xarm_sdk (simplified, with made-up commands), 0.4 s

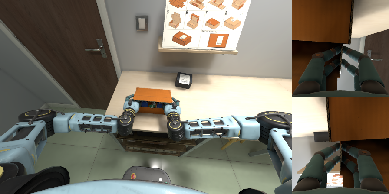R 506 -107 107, 95 -2 -32, 4 100 5, 0, tips 19 -5 131, 19 8 131, -19 7 132, -19 -7 131. L 509 110 109, 95 -1 -32, -1 100 -6, 0, tips 19 10 131, 19 -5 130, -19 -8 130, -19 6 130. Base. Camera 130 7 575, 64 6 -76, 9 -100 0
right.set_servo_cartesian([505.7, -107.3, 107.0, 170.7, 71.0, 169.0])
right.set_gripper_position(0)
right.move_thumb(18.9, -5.4, 131.5)
right.move_index(18.6, 8.4, 130.7)
right.move_middle(-18.6, 6.8, 131.7)
right.move_ring(-18.6, -6.9, 131.4)
left.set_servo_cartesian([509.0, 109.7, 108.7, -169.7, 71.2, -169.6])
left.set_gripper_position(0)
left.move_thumb(18.8, 9.6, 130.7)
left.move_index(18.6, -4.5, 129.8)
left.move_middle(-18.6, -7.8, 130.3)
left.move_ring(-18.6, 6.5, 130.0)
base.move(0.0, 0.0, 0.0)

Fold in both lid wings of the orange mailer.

right.set_servo_cartesian([504.9, -106.1, 105.1, 170.9, 71.9, 169.5])
right.move_thumb(18.9, -2.3, 130.4)
right.move_index(18.6, 4.5, 129.7)
right.move_middle(-18.6, 2.8, 129.7)
right.move_ring(-18.6, -3.0, 129.4)
left.set_servo_cartesian([508.7, 108.6, 105.9, -170.4, 72.1, -170.6])
left.set_gripper_position(1)
left.move_thumb(18.8, 7.6, 130.7)
left.move_index(18.6, -1.5, 128.8)
left.move_middle(-18.6, -4.6, 129.2)
left.move_ring(-18.6, 3.7, 129.1)
base.move(0.2, 0.1, 0.0)
